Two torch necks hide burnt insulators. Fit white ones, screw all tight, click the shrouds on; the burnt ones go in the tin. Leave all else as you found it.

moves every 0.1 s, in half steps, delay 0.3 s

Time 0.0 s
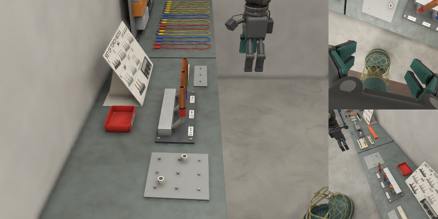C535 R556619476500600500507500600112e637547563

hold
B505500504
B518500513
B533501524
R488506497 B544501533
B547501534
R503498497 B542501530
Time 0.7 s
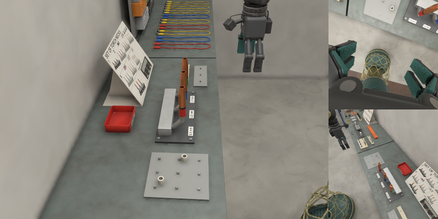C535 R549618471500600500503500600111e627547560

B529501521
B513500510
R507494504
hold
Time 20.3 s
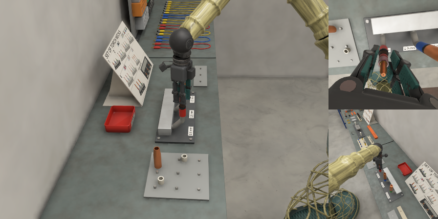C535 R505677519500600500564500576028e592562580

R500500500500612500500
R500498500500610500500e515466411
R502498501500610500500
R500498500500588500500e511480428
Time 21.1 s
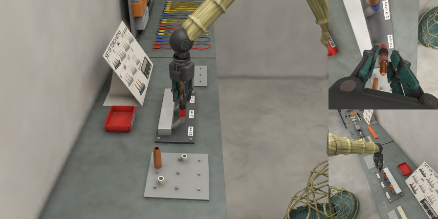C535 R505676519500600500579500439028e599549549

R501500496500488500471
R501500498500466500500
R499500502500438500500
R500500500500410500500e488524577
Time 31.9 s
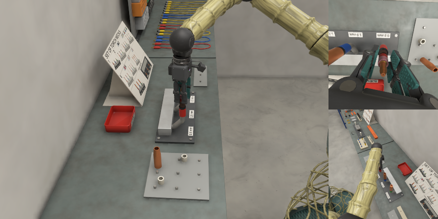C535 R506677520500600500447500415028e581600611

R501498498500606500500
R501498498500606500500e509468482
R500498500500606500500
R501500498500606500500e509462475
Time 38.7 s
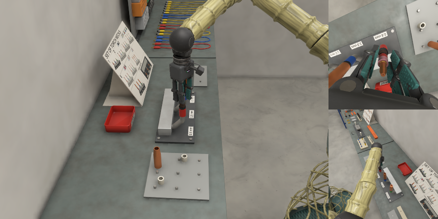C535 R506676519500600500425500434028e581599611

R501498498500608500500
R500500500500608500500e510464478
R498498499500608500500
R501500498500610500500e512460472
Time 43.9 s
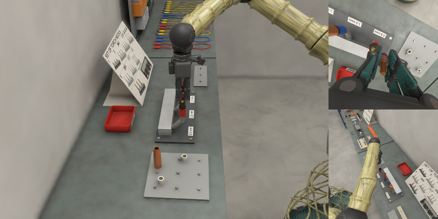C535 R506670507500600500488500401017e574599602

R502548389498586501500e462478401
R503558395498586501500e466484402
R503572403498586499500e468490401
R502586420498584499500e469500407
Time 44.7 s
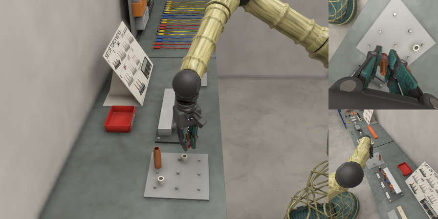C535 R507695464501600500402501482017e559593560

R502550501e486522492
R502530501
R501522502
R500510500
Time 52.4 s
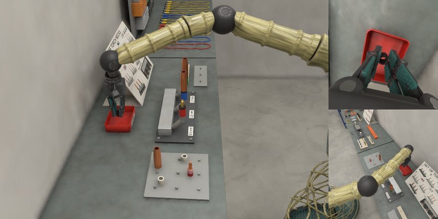C535 R438703536500600500401500510018e550623574

R501544498
R501526498
hold
R502504499
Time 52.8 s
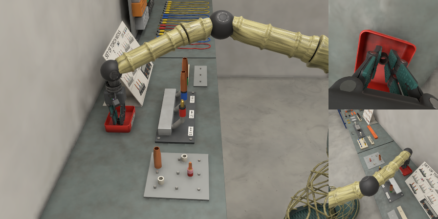C535 R438714536500600500401500510018e548628573

hold
hold
R500502500500500500514
R500500500
hold
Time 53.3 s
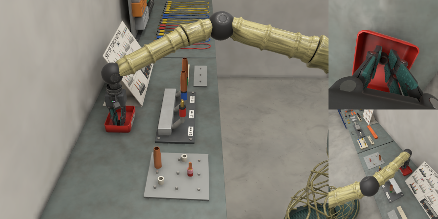C535 R438715536500600500401500510018e548628573

R502498499
R502496499
hold
hold
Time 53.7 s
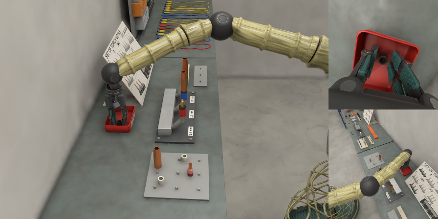C535 R437715536500600500401500510032e548628574

hold
R501482498500500500503
R501464498e503490503
R501438498e507478504
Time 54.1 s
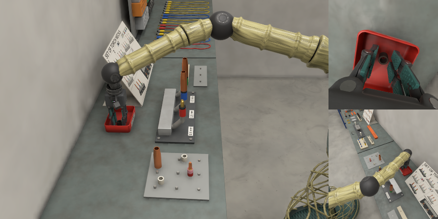C535 R438715536500600500401500510032e548628574

R502422499e510464501
R513418489e514456504
R529426475
R551442456
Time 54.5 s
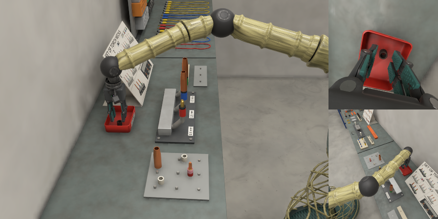C535 R438703536500600500401500510035e550623574

R570454438
R582472424e528448520
R587484420e525456515
R590496418e522460510
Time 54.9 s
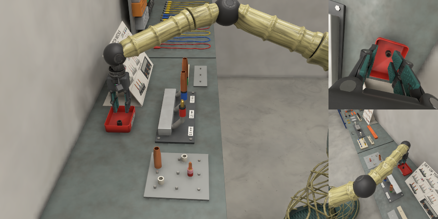C535 R448691527499600500401499510035e555611578

R592502419e520464503
R592508417e515468498
R592512419e512472493
R590516418e507474487
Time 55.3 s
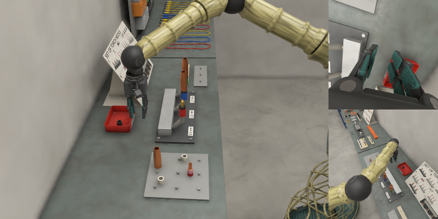C535 R467689510499600500401499510035e561601580

R589520420e505478481
R587526420e502480476
R584532423e497484470
R576542433499500498500e492492469
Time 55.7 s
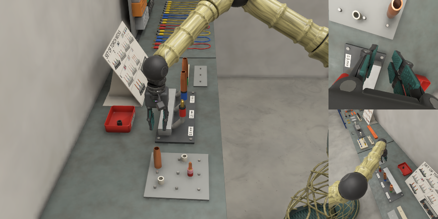C535 R487692493499600501401499510035e563595578

R562550446e489502472
R538548465e487510480
R517538484e489514489
R505520495
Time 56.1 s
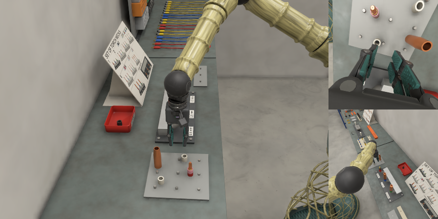C535 R503700479499600501401499510035e562593571

hold
hold
hold
R499518498
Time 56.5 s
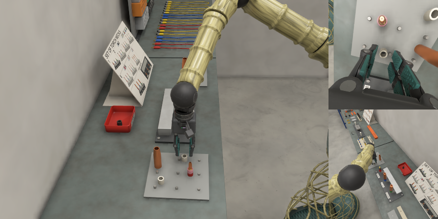C535 R505706477500600500401500510035e561594569

R499532498
R501536498
R500530500
R500518500
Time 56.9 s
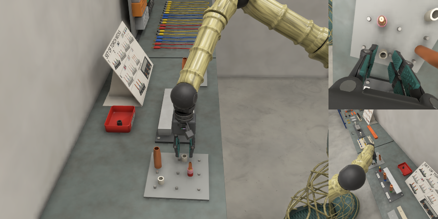C535 R505709477500600500401500510035e559596568

R500506500
hold
hold
R500500500500500500477
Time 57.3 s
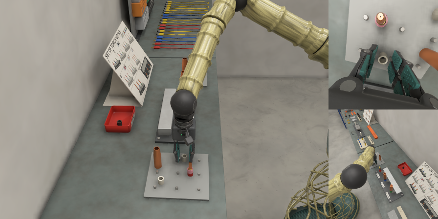C535 R505713477500600500401500510035e558597567

R500500500
hold
hold
hold
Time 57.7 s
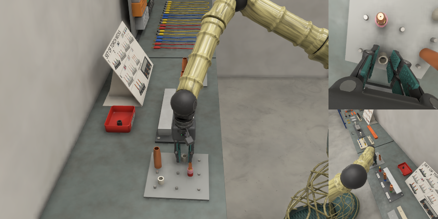C535 R505713477500600500401500510019e558597567

hold
R500482500e502498507
R500462500
R501436502500496500500
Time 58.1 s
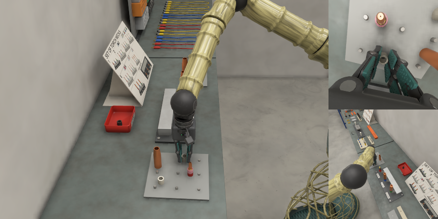C535 R505713477500600500401500510018e558597567

R502416507500492500500e526468519
R502398515500488500500e532466529
R501388527500486500500e538464537
R501390544502484499500e541468548
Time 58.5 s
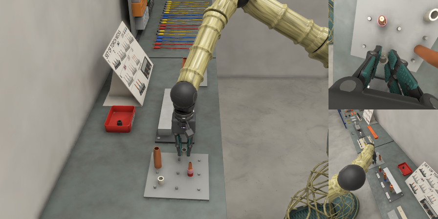C535 R505701478500600500400500507018e562592571

R500400562502482499500e543478557
R501418581501482498500e548486570
R503436598500484500500e549494581
R502454608502484501500e548504585
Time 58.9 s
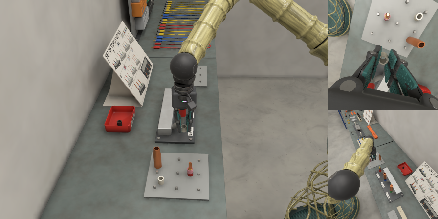C535 R505678487500600500400500495018e571586581

R502472608502484499500e545514580
R502494594502484499500e536520567
R501510573502486499500
R501524544502490499500
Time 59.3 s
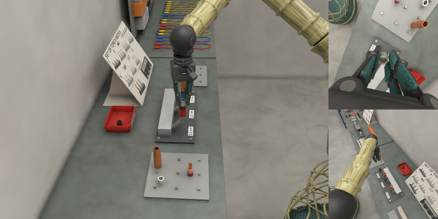C535 R505667509500600500401500483018e581586600

R499528518500494500500
R501520504
hold
hold
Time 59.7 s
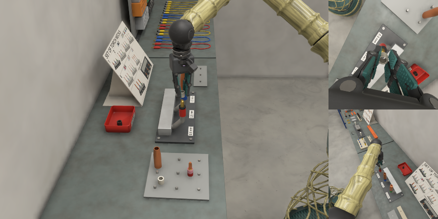C535 R505671519500600500403500476018e584590607

hold
hold
R500504500
R501508498500502500500
R501510498500516500500
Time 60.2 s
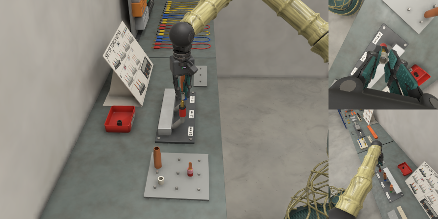C535 R505671520500600500403500475018e584590608

R501510498500530500500
R501510498500538500500e500494494
R500512500500538500500e499496496
R500512500500538500500e500494494
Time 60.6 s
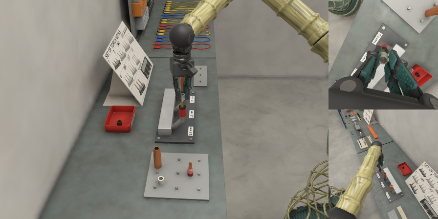C535 R505673520500600500401500483018e584589607

R500510500500538500500
R501510498500538500500
R501512498500538500500
R501510498500532500500
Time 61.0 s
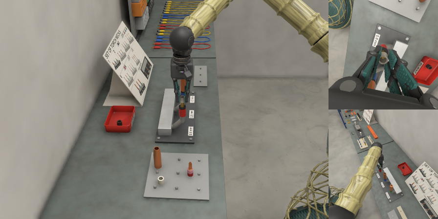C535 R505676520500600500401500512018e584588605

R500510500500524500500
R501510498500516500500e498502499
R501512498500512500500
R500512500
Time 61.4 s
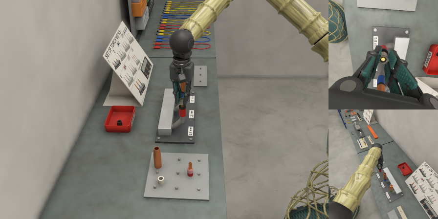C535 R505678520500600500407500537018e584585603

R501510498
R501506498
hold
hold
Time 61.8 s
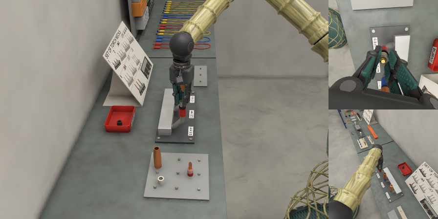C535 R505681520500600500410500543018e583586603

R500502500500500500515
R500500500
hold
hold
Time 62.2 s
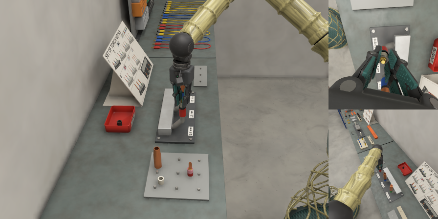C535 R505681520500600500410500543019e583586603

hold
R501498498
hold
hold
hold
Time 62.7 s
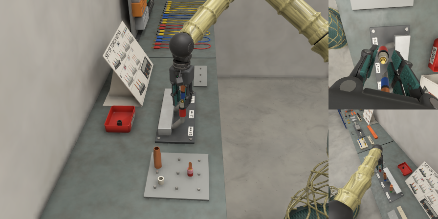C535 R505681519500600500410500543033e583586603

R500484500
R500466500
R501446496
R501440488500498500500e511484497
R502450468500494500500e500486485
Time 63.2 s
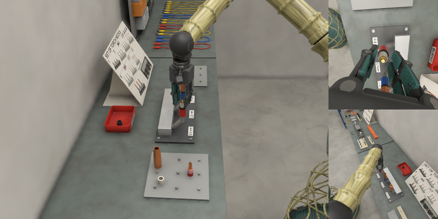C535 R505677520500600500410500543033e585585603

R502470447500492500500e486486467
R501492418500488500500e471488447
R502510397500486500500e458492431
R502526389500484500500e452498423
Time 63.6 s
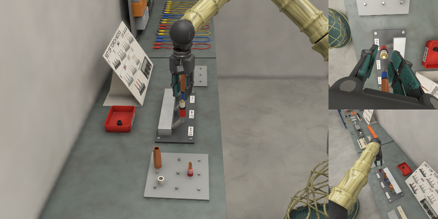C535 R506667513500600500408500540033e585581599

R503534387500484500500e449504420
R502542389500484500500e449512420
R502548391498484499500e451516419
R501556393498484499500e451522419
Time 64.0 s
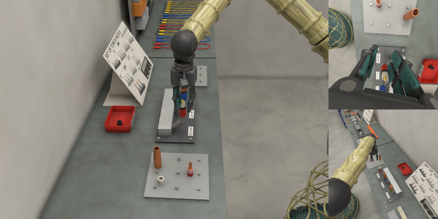C535 R506671494500600500405500531033e578580587

R504560400498486501500e453526421
R503566418499486502500e459530435
R502568438499486502500
R500558463498490501500
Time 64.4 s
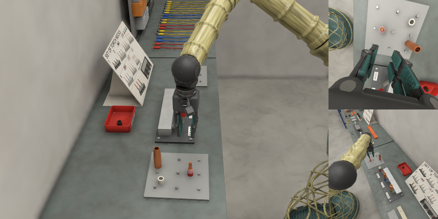C535 R507683468501600501402500518033e565585565

R500542484498494499500
R501520498
R500506500
R500500500
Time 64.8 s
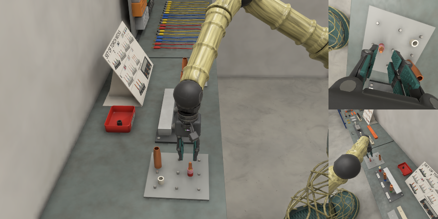C535 R508695458501600501401500511033e559590556

hold
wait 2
R499500502
hold
hold
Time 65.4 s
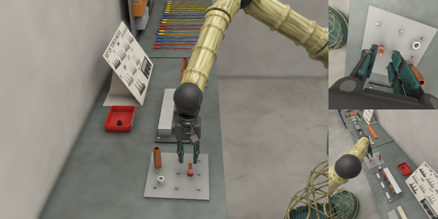C535 R508696458500600500401500510033e559591556

hold
R506512500
R513526499
R510542501e490518499
R504554499e484526498
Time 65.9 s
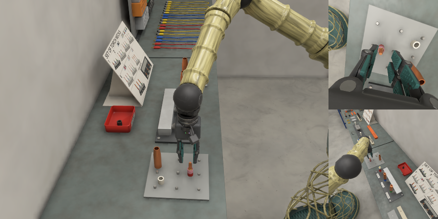C535 R508696459500600500401500510033e559591556

R500560500e483528493
R501558498e484526492
R501544498
R500530500
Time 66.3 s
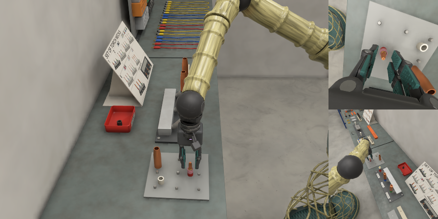C535 R509706459500600500401500510033e556596555

R500514500
hold
hold
hold
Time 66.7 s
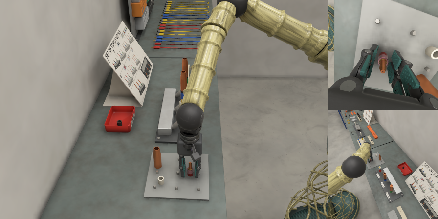C535 R509715459501600500401500510033e554599553

R500500500499500502467
hold
hold
hold
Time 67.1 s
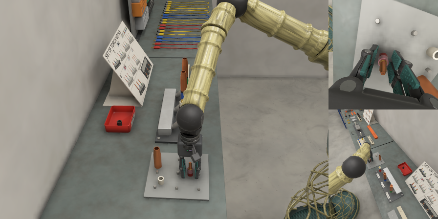C535 R509715459500600500401500510033e554599553

R501500498
hold
hold
hold
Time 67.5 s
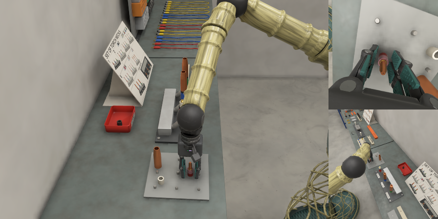C535 R509715459500600500401500510030e554598553

hold
hold
R500484500
R499464502500496500500
R500438506500482500500e514482524
